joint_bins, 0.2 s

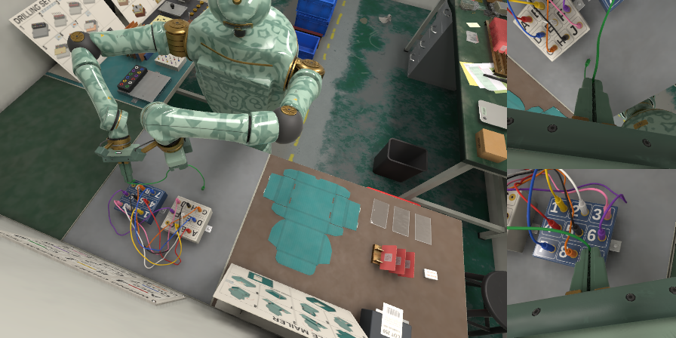R joints 107 57 -108 112 -131 54 -152, 584 -224 98, 56 26 -79, 43 -90 1, 1. L joints 119 5 -91 73 -112 117 -21, 517 -17 239, -1 0 -100, -77 -64 0, 2. Torso joints 258. Base. Camera 762 269 875, -44 -11 -89, -36 93 6

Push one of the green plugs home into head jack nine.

138 126 131 134 132 140 127 0 128 128 128 128 128 128 128 0 128 128 128 128
